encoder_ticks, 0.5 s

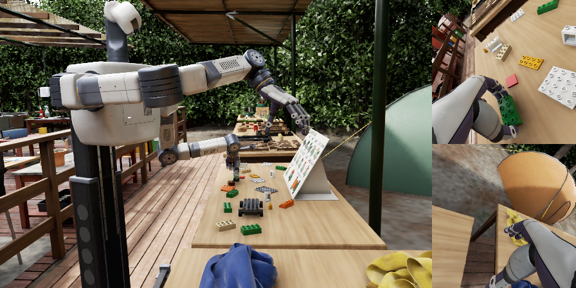R joints 90 5 -80 79 -128 89 -109, 620 78 354, 0 0 -100, 100 0 0, 96, tips 15 -12 123, 21 106 124, 4 106 125, -13 107 122, -28 104 102. L joints -24 23 48 99 -3 -88 75, 168 679 31, 0 0 -100, 43 -90 0, 58, tips 15 -9 125, 23 -82 125, 6 -82 125, -10 -40 60, -21 -39 55. Torso joints 731. Base. Camera 905 -874 468, -48 87 -15, 88 48 -4
3069,2105,1143,2951,596,3059,811,96,15,-12,123,21,106,124,4,106,125,-13,107,122,-28,104,102,1778,2305,2597,3172,2008,1047,2904,58,15,-9,125,23,-82,125,6,-82,125,-10,-40,60,-21,-39,55,731,0,0,2048

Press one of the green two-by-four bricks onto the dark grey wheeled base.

3069,2105,1143,2951,596,3059,811,96,15,-12,123,21,106,124,4,106,125,-13,107,122,-28,104,102,1773,2325,2631,3236,2031,971,2872,44,16,-30,122,22,-71,125,6,-71,123,-10,-40,58,-21,-40,52,731,0,0,2048
